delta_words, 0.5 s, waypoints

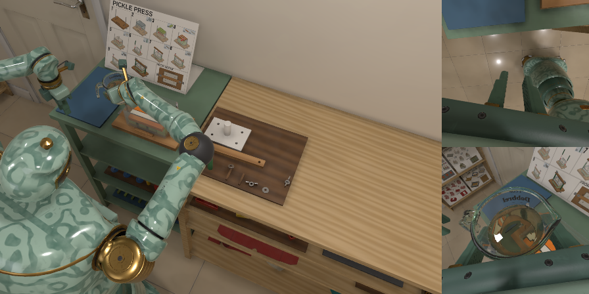R -336 884 894, -47 59 66, 81 -1 59, 85. L -528 936 845, -1 100 0, 74 0 -67, 25. Base. Camera 1123, 2 81 59, 100 -2 0

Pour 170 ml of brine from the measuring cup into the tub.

R left 27 down 68 away 16 cw 1 close 10 L away 1 B500500500
